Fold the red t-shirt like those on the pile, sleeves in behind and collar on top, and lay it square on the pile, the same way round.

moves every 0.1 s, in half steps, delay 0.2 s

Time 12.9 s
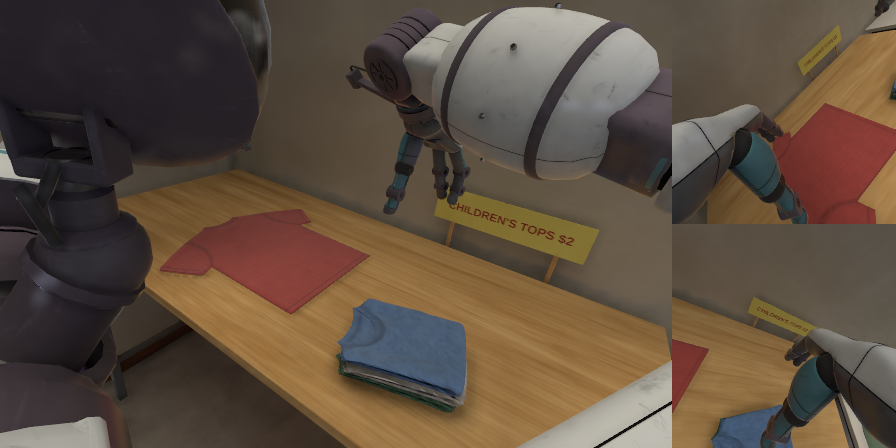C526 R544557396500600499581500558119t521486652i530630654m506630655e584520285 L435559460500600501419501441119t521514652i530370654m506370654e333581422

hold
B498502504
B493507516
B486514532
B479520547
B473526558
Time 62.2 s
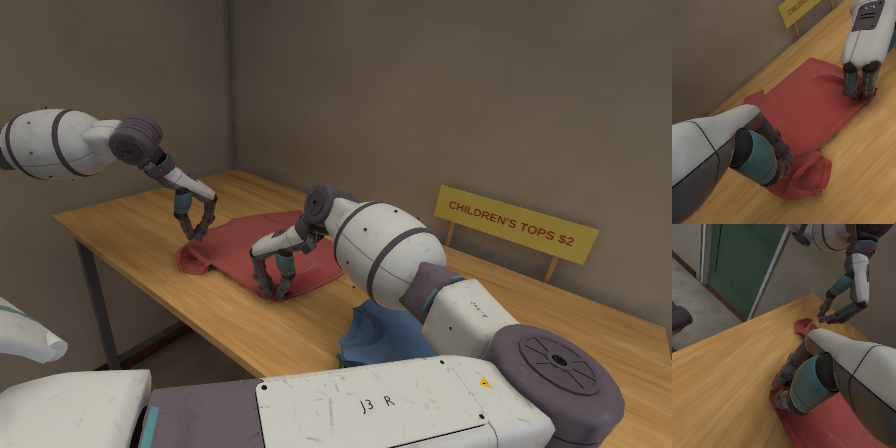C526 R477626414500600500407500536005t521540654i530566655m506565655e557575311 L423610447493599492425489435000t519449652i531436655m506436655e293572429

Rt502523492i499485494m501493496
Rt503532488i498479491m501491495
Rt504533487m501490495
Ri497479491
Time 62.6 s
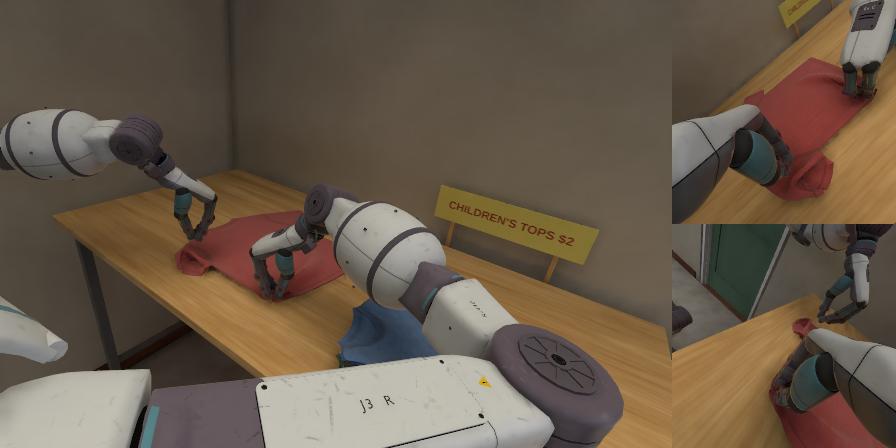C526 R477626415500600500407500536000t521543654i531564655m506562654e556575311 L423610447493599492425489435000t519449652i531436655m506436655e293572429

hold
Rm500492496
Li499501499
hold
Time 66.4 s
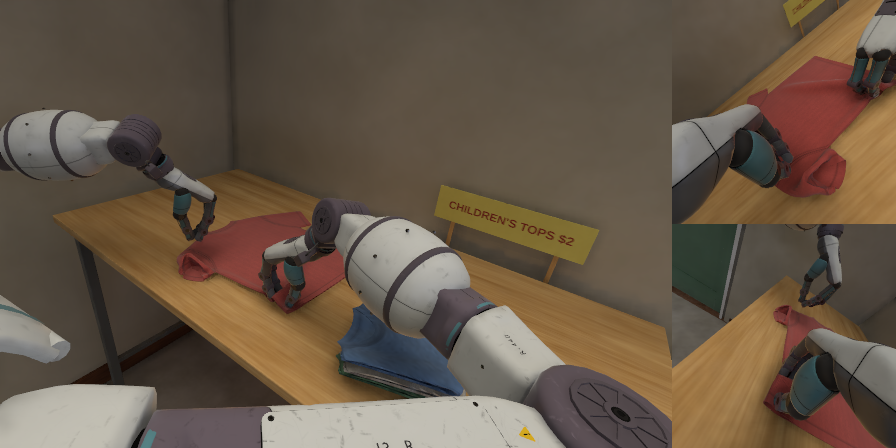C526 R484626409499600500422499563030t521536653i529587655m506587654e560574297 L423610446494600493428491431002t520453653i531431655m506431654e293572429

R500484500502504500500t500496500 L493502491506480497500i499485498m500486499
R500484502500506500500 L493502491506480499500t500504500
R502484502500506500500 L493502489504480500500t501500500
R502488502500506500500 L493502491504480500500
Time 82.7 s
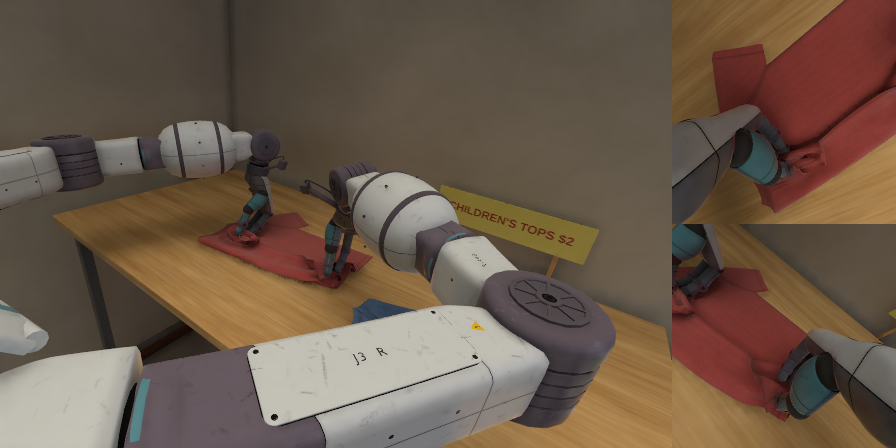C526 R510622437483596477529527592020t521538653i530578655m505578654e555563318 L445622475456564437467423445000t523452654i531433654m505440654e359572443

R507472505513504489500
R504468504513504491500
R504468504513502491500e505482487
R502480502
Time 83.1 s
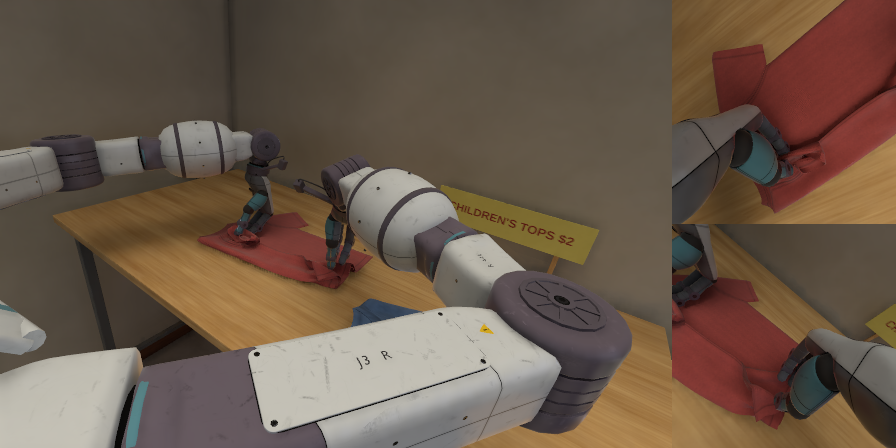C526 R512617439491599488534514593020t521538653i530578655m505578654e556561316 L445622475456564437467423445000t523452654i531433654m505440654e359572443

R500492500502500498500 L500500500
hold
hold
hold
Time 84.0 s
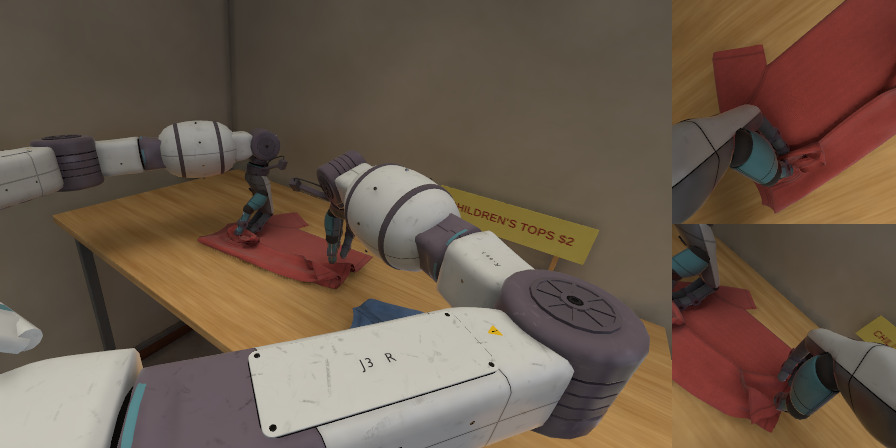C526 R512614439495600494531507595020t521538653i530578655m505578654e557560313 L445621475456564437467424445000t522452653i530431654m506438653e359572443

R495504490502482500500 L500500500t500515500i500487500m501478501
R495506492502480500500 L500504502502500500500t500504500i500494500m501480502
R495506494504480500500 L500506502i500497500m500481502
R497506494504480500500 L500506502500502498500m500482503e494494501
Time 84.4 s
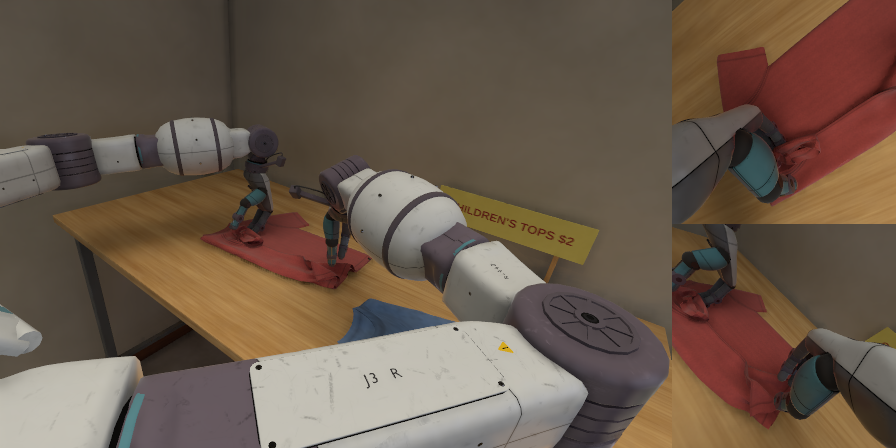C526 R510614437497600496518504598020t521538653i530578655m505578654e558561310 L445619475457566439466425443041t521476653i529411654m506418652e357571443

R495504494502478500500 L498506502t500499500m500482503
R495504492502476500500 L498506502500500498500m500483503
R495506492502476500500e503500488 L500508500i500501500
R495508492502474498500e503498490 L500506500500500500500m499487502
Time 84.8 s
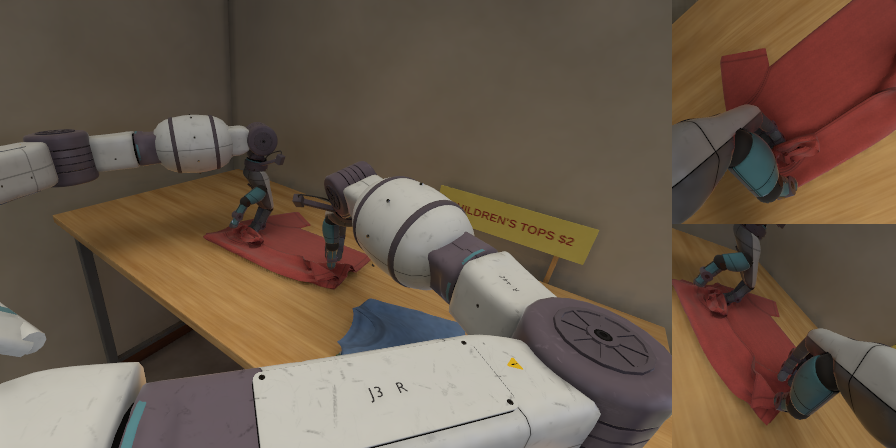C526 R509615435499600498503502600020t521538653i530578655m505578654e559562306 L445618475457568441464427442046t521475653i529409654m507409653e356569443

R495506492502474498500 L500504502500500498500m499488502
R497508494502478500500 L500504502500500498500m499491502
R498506496502482502500 L498502502502500498500m499492502
R498508496500484502500 L500498502502500498500m499495502
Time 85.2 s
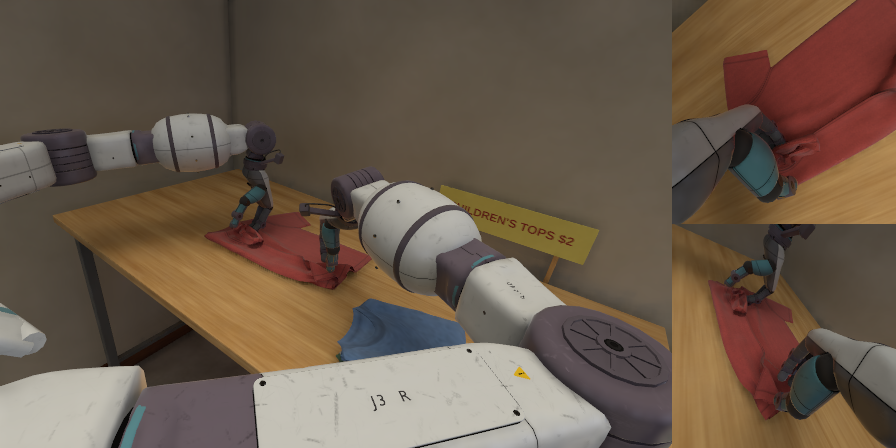C526 R508616433501600500483500599020t521538653i530578655m505578654e560563304 L445618476459570442464429440047t522475653i529409654m506405654e355569444

R498508496498486500500 L503494506502500498500m500497501
R498508496500488500500 L507490511504500498500m500500501
R498508496500490500500 L510484515504500496500m500504499
R498508496500492500500 L512480515506500495500m500508498
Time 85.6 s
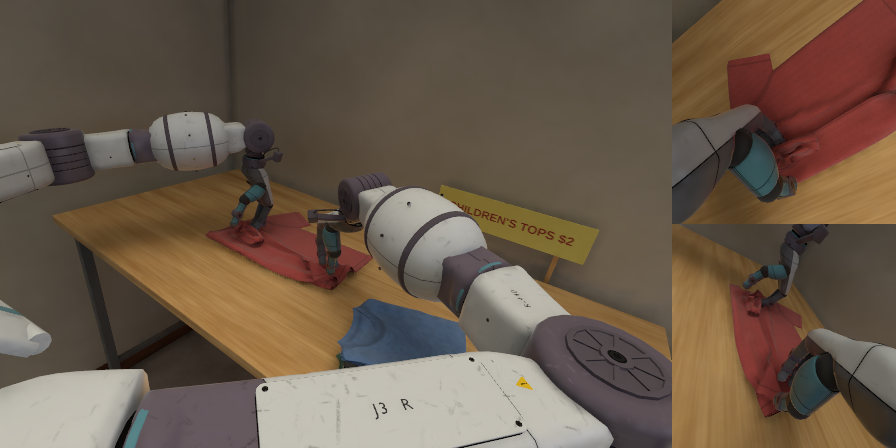C526 R507617432500600500471500596020t521538653i530578655m505578654e560564303 L445617476460572443462431439050t522475653i529409654m505400656e354569444

R498508498500492500500 L512478517508500495500m501508498
R498510498500492500500 L512478517510500495500
R500510498498494500500 L512478515509500493500m500502500
R500510498498496500500 L509478513511500491500
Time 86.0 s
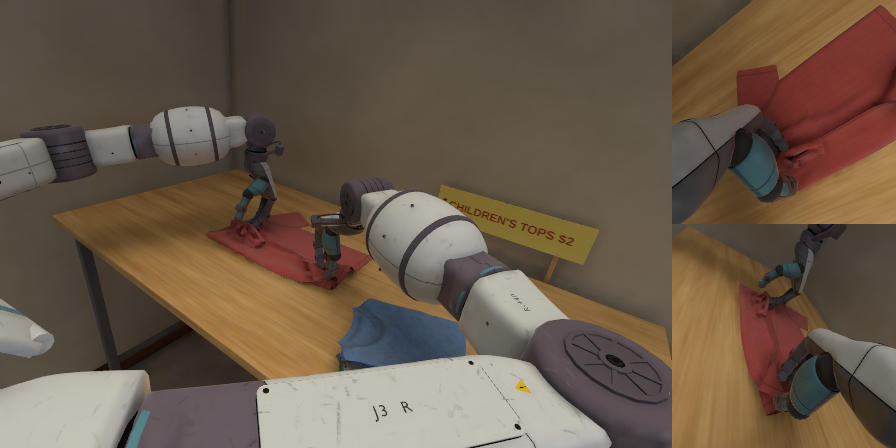C526 R507619431500600501465499594020t521538653i530578655m505578654e560565302 L448613480462576446460435436046t522475653i529409654m505407655e355567444

R500508500500496500500 L507476513513500491500
R500508500 L507474511517498490500
R500508500500498500500 L507474511521498488500e468484499
R500508500500498500500 L505472510522498484500
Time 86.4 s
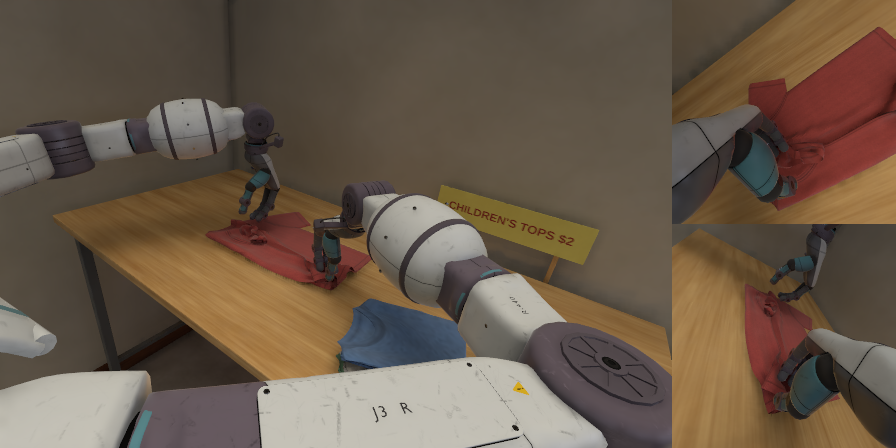C526 R507621431500600500461500592020t521538653i530578655m505578654e560567303 L450608483467582453457443431045t522475653i529409654m506409655e353565444

R500508500500498500500 L503470510524498483500
R500510500500498500500 L503472508526496483500
R500508500 L505472508526496481500
L503482506517498488500
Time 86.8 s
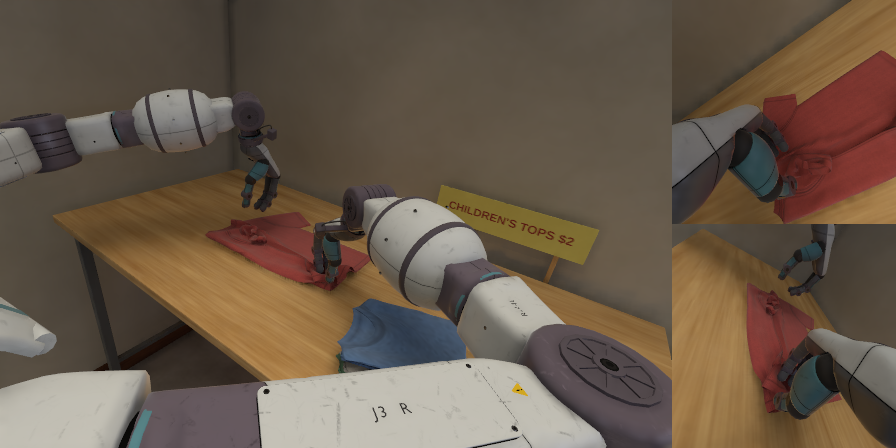C526 R507622431500600500459500591020t521538653i530578655m505578654e560567303 L452603486477591467453460422045t522475653i529410654m506409655e346562444

hold
hold
hold
hold
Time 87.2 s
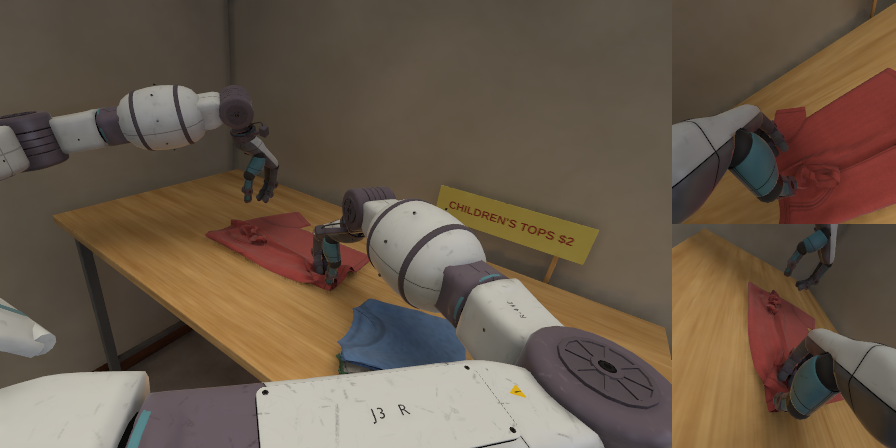C526 R507623431500600500459500591020t521538653i530578655m505578654e560568303 L453599488485597479451474417045t522475653i529410654m506409655e340562443

L500500498
R500502500
R500504500
R500506500
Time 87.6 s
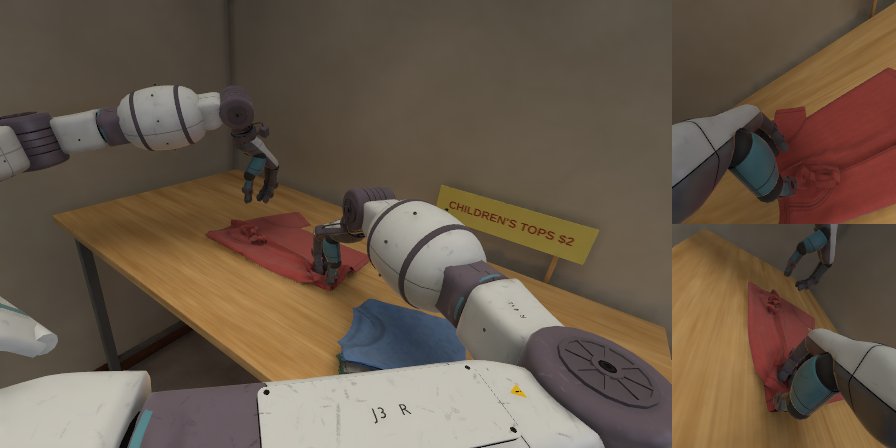C526 R507623431500600500459500591020t521538653i530578655m505578654e560568303 L453599488485597479451474417045t522475653i529410654m506409655e340562443

R500506500
R500506500
R500506500
hold
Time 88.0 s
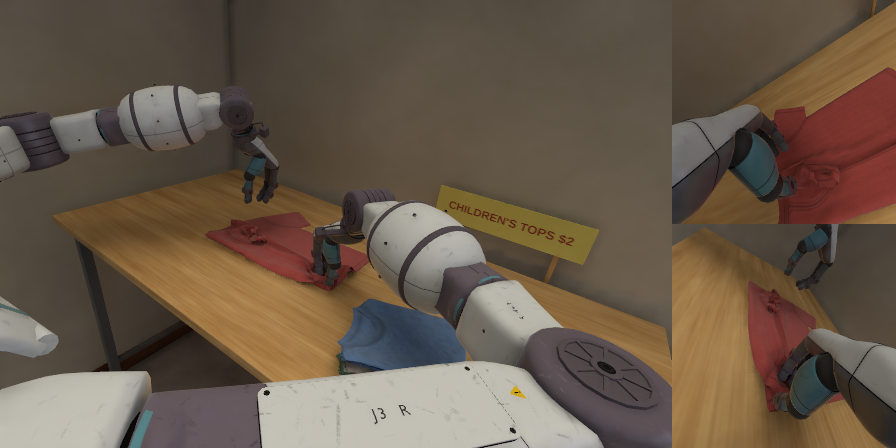C526 R507624431500600500459500591020t521538653i530578655m505578654e560568303 L453599488485597479451474417045t522475653i529410654m506409655e340562443

R500504500
R500504500
R500504500
hold
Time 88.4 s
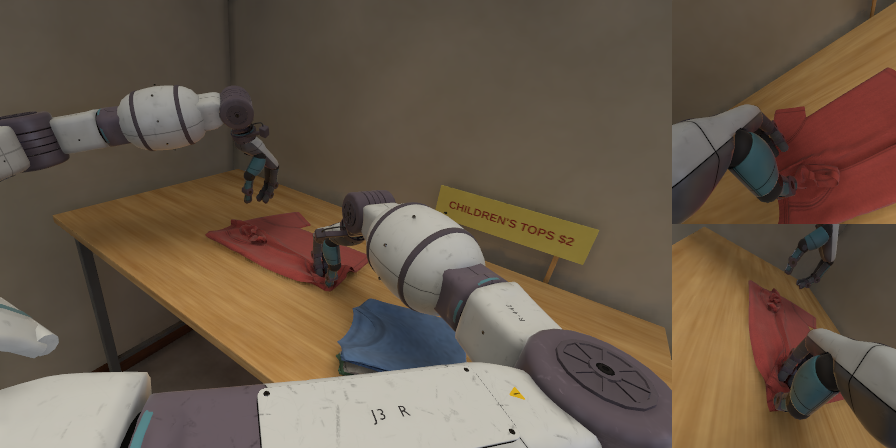C526 R507625431500600500459500591020t521538653i530578655m505578654e560568303 L453599488485597479451474417045t522475653i529410654m506409655e340562443

hold
R500504498
R498504496t500500501
R497504494i500501500
R495504492500498500500
R495504488t501499500
R495504486
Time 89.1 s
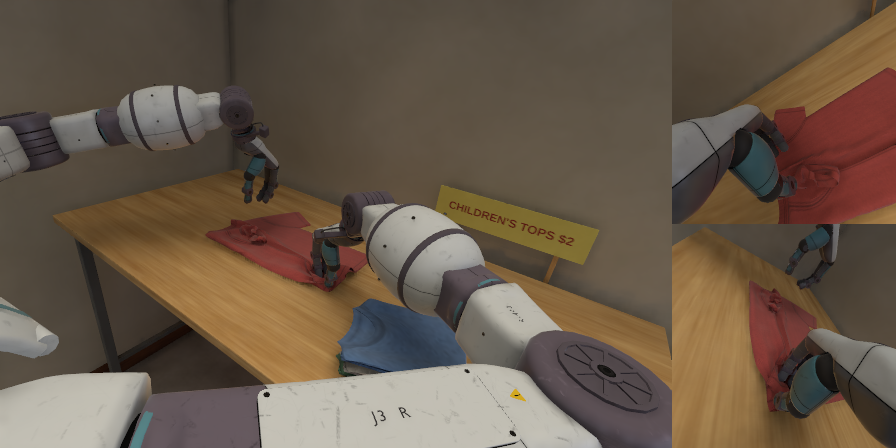C526 R506625431500600501459500591020t521538654i530578655m505578654e560569302 L453599488485597479451474417045t522475653i529410654m506409655e340562443

R495504486498498500500
R495504486
R495504486
R492504485
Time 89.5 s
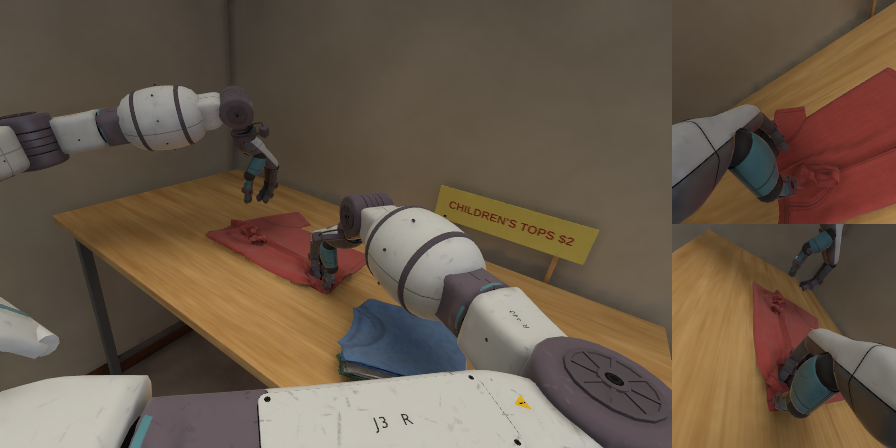C526 R505625428500600501458499591020t522538653i530579655m505578654e560569300 L453599488485597479451474417045t522475653i529410654m506409655e340562443

R492504485500498500500i501499500
R492504485t500499500
R494504484498498500500
R495504486498498500500
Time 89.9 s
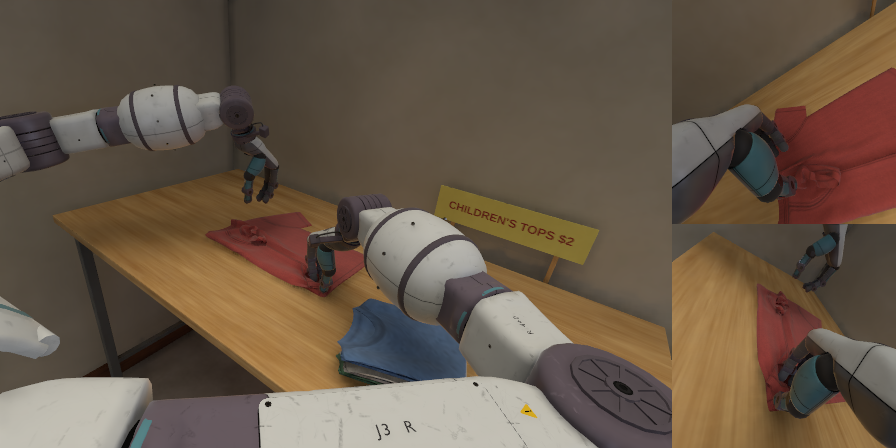C526 R504625425500600501457499590020t522538653i530579655m505578654e561569298 L453599488485597479451474417045t522475653i529410654m506409655e340562443

R495504486
R495504488500498500500i499500500
R495502490
R497504492
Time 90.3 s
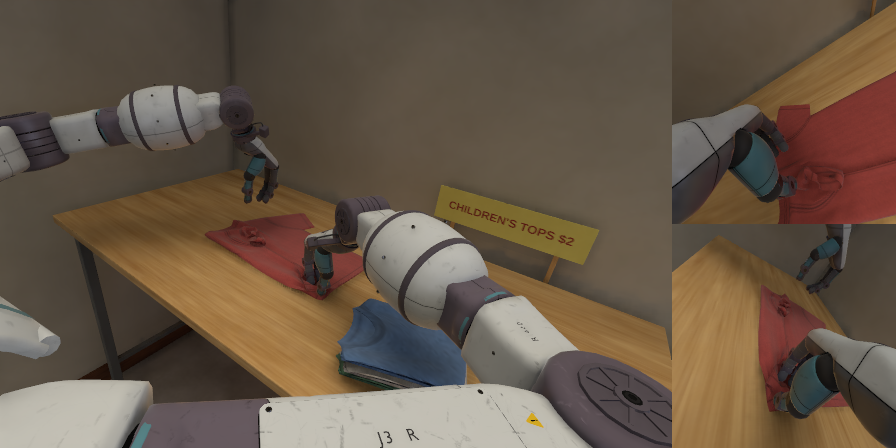C526 R502625422500600500456500590020t522538653i530578655m505578654e561569296 L453599488485597479451474417045t522475653i529410654m506409655e340562443

R499504494
hold
Rt500499500
R500504500
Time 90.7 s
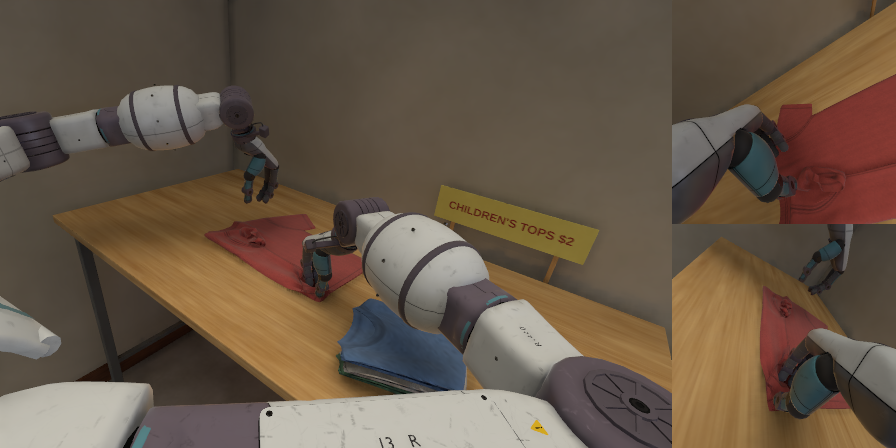C526 R501625421500600500456499590020t522538653i529578655m505578654e561569295 L453599488485597479451474417045t522475653i529410654m506409655e340562443

hold
Lt500501500i500499500m500499500
Ri501500500 L502502496504504496500t500505500i500495500m500496500
L503504488507510493500t500508500i500492500m500492500
L502508480513516491500t500511500i500490500m500490500
L502510476515520488500t500511500i500489500m500489500
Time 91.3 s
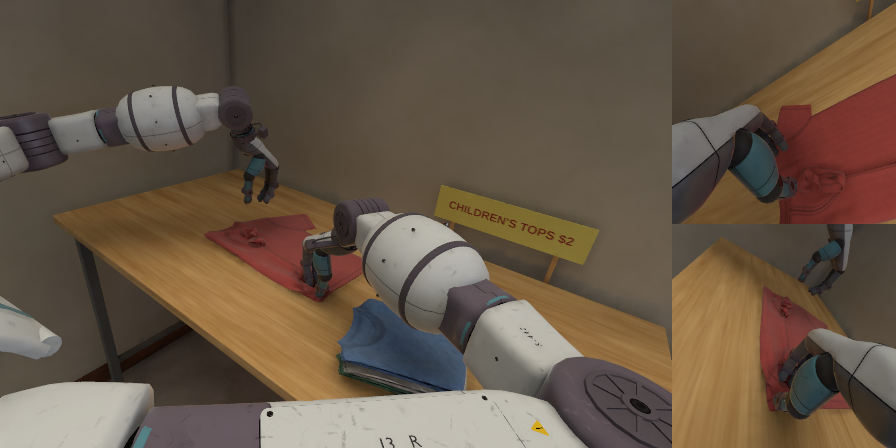C526 R501625421499600500456499590021t522538653i530578655m505578654e561569295 L453599487486597481449476417050t521477653i529406654m505406655e339562443

L503514472517524484500t500511500i500489500m500489500e447518491
L503516470516524482500t500511500i500489500m500489500
Rt499499500 L503518470516524482500t500508500
L503518472516526480500
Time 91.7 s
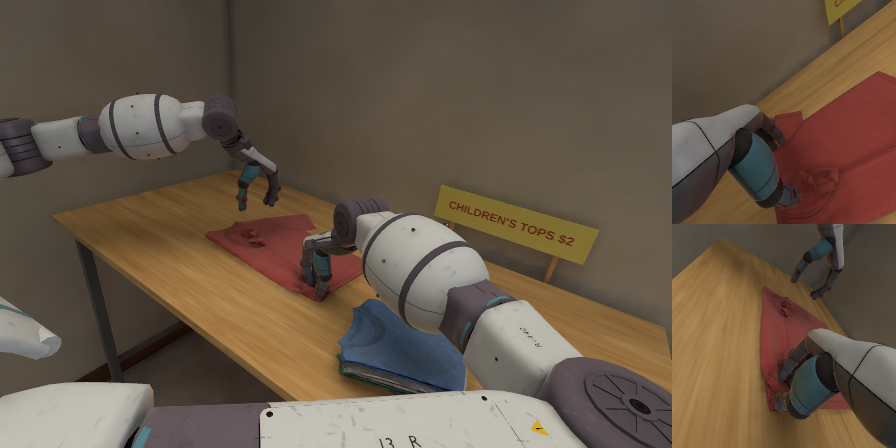C526 R501625421499600500456499590020t522538653i530578654m505578654e561569295 L454602482493600494435491425078t521491653i530393654m505392655e331566442

L501522472512526481500
L502524476510522483500
L502526482509518487500
Ri499500500 L503528486505514491500
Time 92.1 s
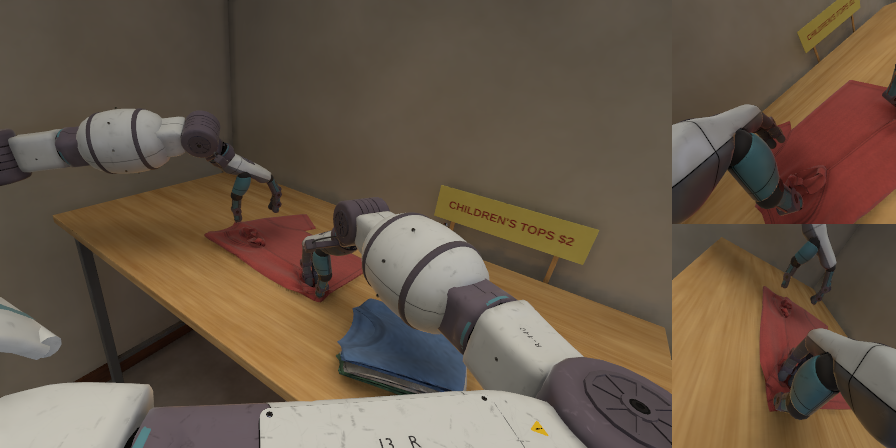C526 R501625421499600500456499590021t521537653i530578654m505578654e561569295 L455606476506600506422508438089t521497653i530387654m505387655e320572440

Rt500500501 L503528492501512494500
L503528494501510494500e485514493
L503528494502508496500e489510495
L502526496502506498500e494510497
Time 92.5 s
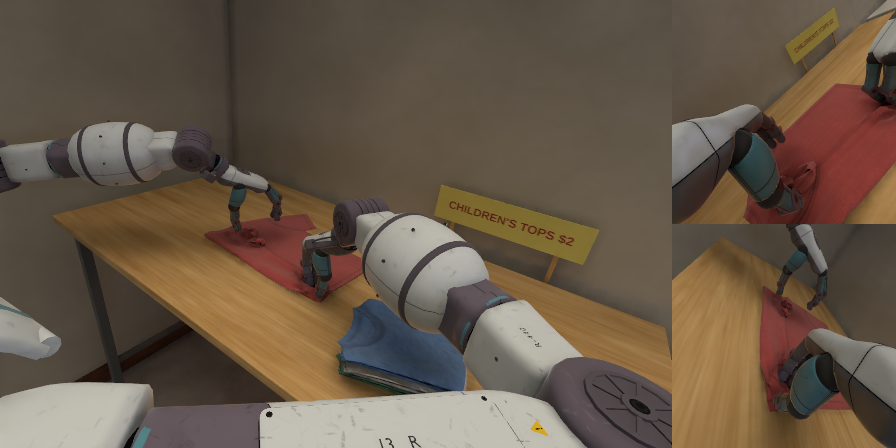C526 R501625421499600500456499590020t521538653i529578654m505578654e561569295 L456612474513599508417516447089t521497653i530387654m505387655e314577437

L502522498e498508498
Rt501499499i501500500 L502520500
L502516500
L502516500
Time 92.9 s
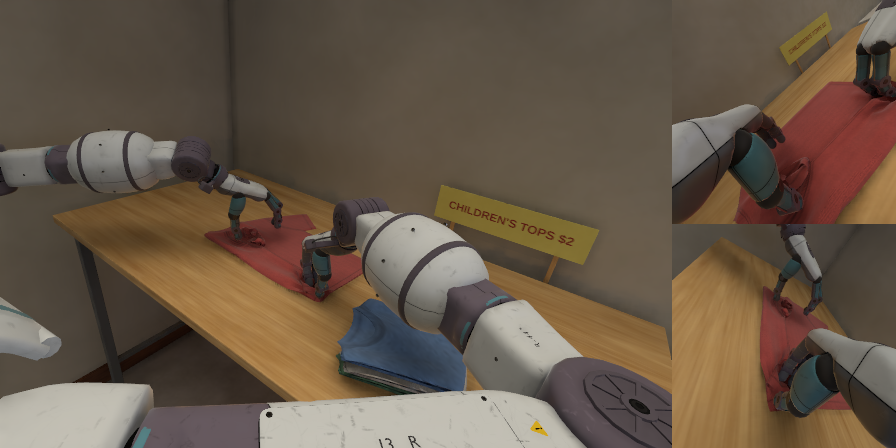C526 R501625421500600500456500590020t521538654i529578654m505578654e561569295 L456617473515598509415518450089t521497653i530387654m505387655e313579437

L502512502
Rt500498500 L502510502
Rt500502500i500499500m501499500
Rt500506499i500496499m501498499
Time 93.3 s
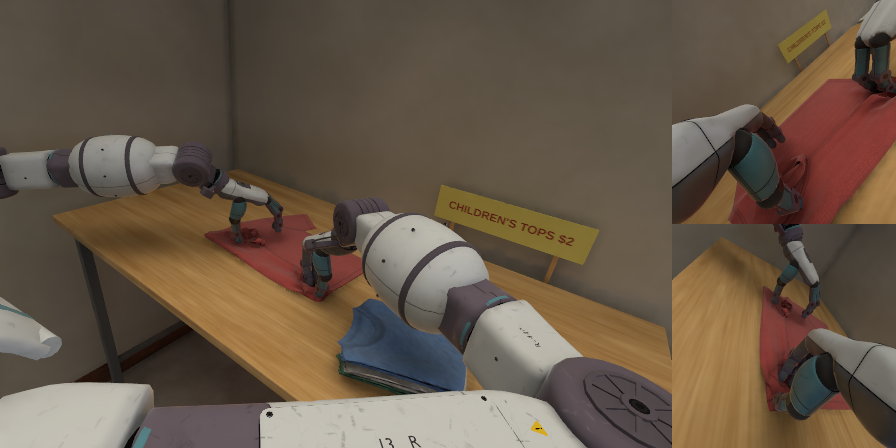C526 R501625421500600500456500590021t522537653i530578654m505578654e561569295 L457620473515598509415518450089t521497653i530387654m505387655e313580437

Rt501508498i500495498m500497499
Ri500496499
Rt500502500m500499500
Ri500499500
